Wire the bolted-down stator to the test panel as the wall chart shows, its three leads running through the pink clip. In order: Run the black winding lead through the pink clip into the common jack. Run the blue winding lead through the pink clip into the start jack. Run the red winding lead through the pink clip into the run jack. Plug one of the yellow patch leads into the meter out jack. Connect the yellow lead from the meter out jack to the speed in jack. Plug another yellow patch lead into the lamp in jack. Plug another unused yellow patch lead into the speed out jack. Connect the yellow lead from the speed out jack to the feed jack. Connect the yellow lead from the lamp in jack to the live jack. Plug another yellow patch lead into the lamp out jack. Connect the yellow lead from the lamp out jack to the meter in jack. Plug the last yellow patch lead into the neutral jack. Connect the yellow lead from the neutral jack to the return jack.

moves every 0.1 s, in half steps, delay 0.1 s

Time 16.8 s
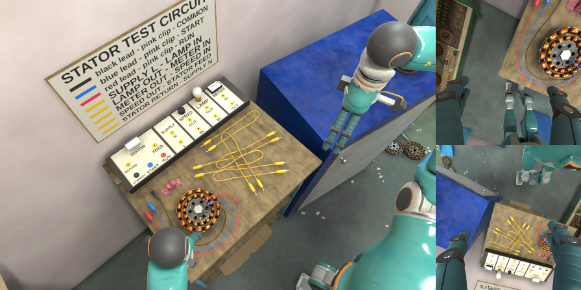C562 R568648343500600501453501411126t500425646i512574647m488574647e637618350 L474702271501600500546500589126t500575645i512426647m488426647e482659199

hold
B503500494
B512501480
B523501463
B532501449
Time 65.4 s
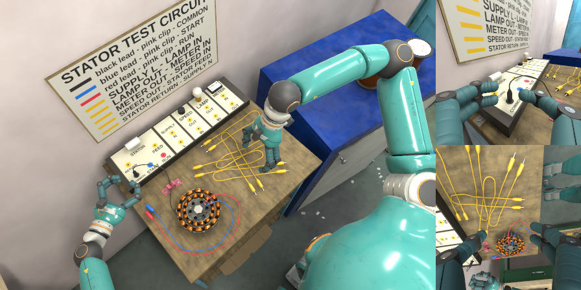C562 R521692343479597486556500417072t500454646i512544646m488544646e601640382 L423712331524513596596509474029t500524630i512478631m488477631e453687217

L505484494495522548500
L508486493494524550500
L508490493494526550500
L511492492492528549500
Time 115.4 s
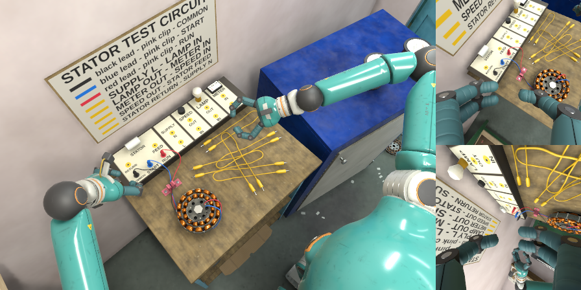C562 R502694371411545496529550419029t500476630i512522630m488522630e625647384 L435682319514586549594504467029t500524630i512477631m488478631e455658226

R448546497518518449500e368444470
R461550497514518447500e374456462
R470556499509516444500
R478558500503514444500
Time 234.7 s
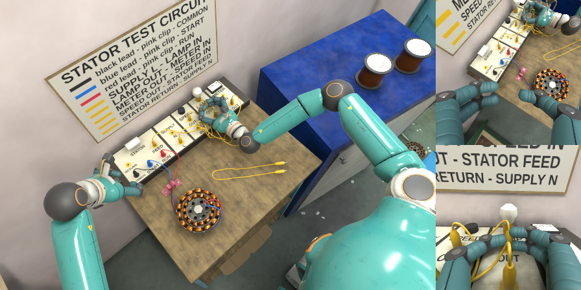C562 R480721409434509575574493567003t500489629i512509630m488510630e581679384 L435682319514586549594504467029t500524630i512477631m488478631e455658226

R502500501
R500498500
hold
R500500500
R500502500
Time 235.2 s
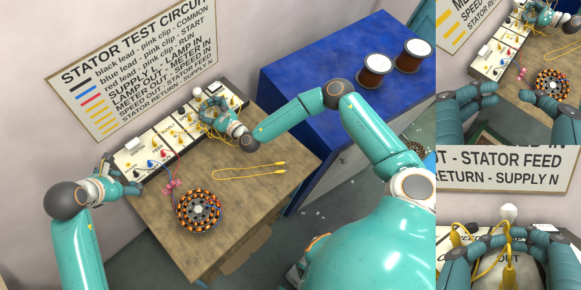C562 R480721409434511574574493567003t500489629i512509630m488510631e581678385 L435682319514586549594504467029t500524630i512477631m488478631e455658226

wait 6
R500504500t500516488i500487492m500485491
R500506500t500505495i500497497m500496496
Rt500492501i500509500m500508499
Rt500487501i500513501m500512500
R500502500t500486501i500514501m500513501
R501494498t500488501i500508501m500508501
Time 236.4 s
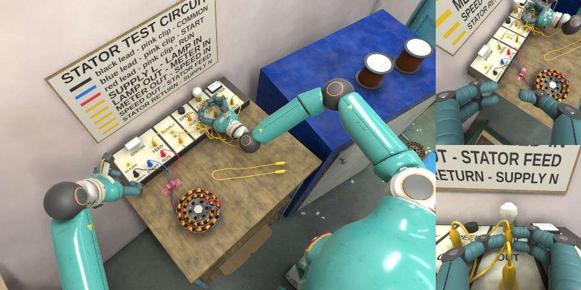C562 R480721409434511574574493567014t500484629i512515630m488515629e581679385 L435683319514586549594504467029t500524630i512477631m488478631e455658226

R504486495t500492500i500503500
R507480490
R512470484
R520460476t500499500m500499500
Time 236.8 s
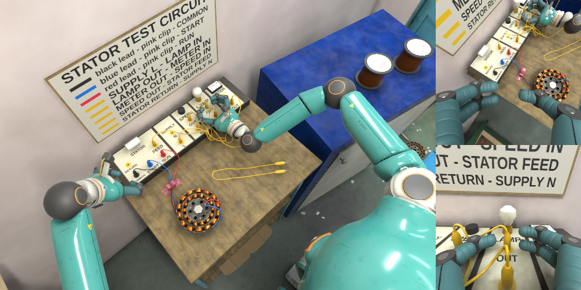C562 R481719408434511574574493567033t500473629i512523631m488523631e582677385 L435682319514586549594504467029t500524630i512477631m488478631e455658226

R527454471497494501500
R530456470495488502500t500501500
R529464476488476501500t500503500
R529472481482464500500t500504500
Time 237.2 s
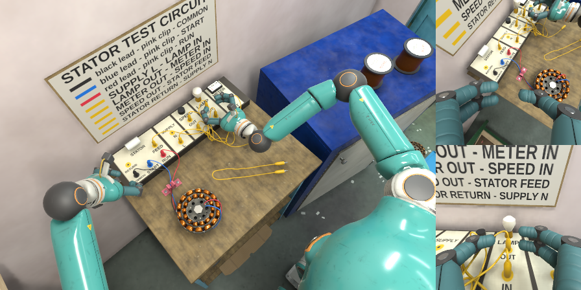C562 R487710402431512571571494570033t500472629i512523631m488522630e589671387 L435682319514586549594504467029t500524630i512477631m488478631e455658226

R534478485479454499500
R540486486478448494500
R549490481481446489500t500501500
R556492476484448483500e596456484
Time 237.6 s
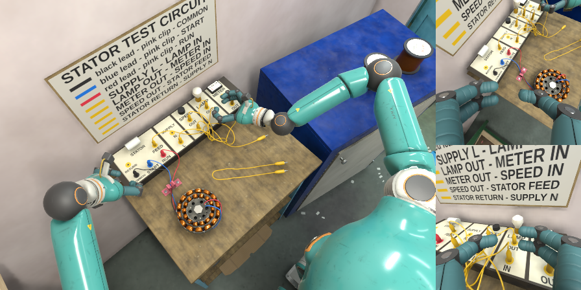C562 R495705397411523539541505591029t500476629i512523631m488522630e617662389 L435682319514586549594504467029t500524630i512477631m488478631e455658226

R559494473488448479500e576442476
R559496473491450473500
R551496478495460473500
R542496482498470477500
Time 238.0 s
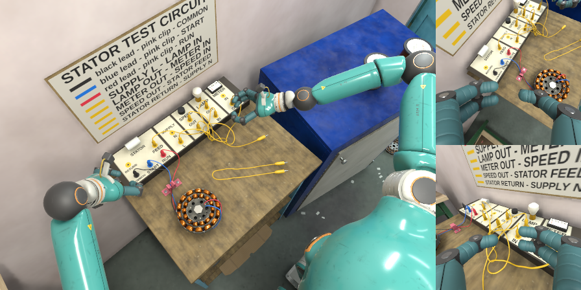C562 R506704391408539506510509599029t500476629i512523631m488522630e629652385 L435682319514586549594504467029t500524630i512477631m488478631e454659226

R536498486500472476500e503448479
R536500484505472471500e493454481
R540504481509470462500e487454481
R537506478513468455500e477456483
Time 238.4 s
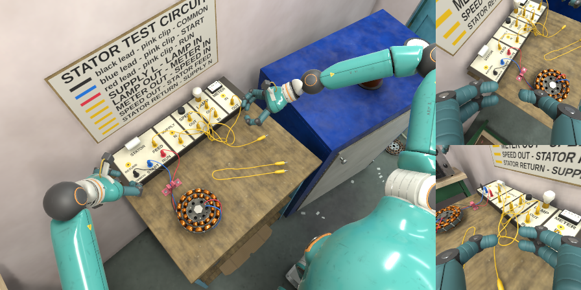C562 R515704386418555487490508599029t500476629i512523631m488522630e630641381 L435682319514586549594504467029t500524630i512477631m488478631e454658226

R534510481514472451500e466462488
R528514483519476451500e456468490
R523520484521478450500e445474494
R519526487522480449500e435484498
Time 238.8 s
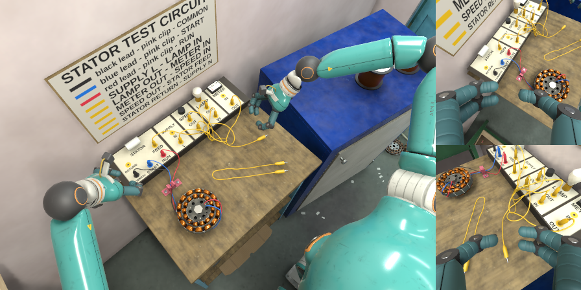C562 R524707382445581481471503596029t500476629i512523631m488522630e624632378 L435682319514586549594504467029t500524630i512477631m488478631e455658226

R515530487522482449500e424488497
R511542487522484449500e414500499
R505546489523486451500e407512500
R503550493521488457500e413520501
